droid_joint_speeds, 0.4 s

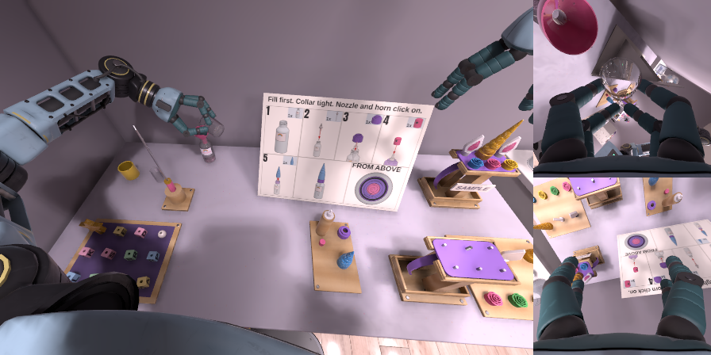R joints 136 31 -124 69 128 -99 -61, 526 -233 364, 0 0 -100, 0 100 0, 112, tips 19 -66 131, 19 66 131, -19 66 131, -19 -66 131. L joints 73 72 -73 77 -40 75 -51, 527 317 195, 19 -81 -56, 59 -36 72, 38, tips 19 26 131, 19 -29 131, -19 -10 127, -19 10 127. Torso joints 626. Base. Head 17 52. Camera 125 23 559, 59 18 -79, 29 -96 0

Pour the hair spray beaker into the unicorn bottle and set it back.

[0.01, 0.00, 0.00, 0.00, 0.00, 0.00, 0.00, 0.00, 0.000, 0.000, 0.000, 0.000, 0.000, 0.000, 0.000, 0.000, 0.000, 0.000, 0.000, 0.000, 0.21, -0.01, -0.05, 0.91, -0.59, -0.02, -0.48, 0.79, 0.000, 0.000, 0.000, 0.000, 0.000, 0.000, 0.000, 0.000, 0.000, 0.000, 0.000, 0.000, -0.002, 0.000, 0.000, 0.000, 0.00, 0.00]
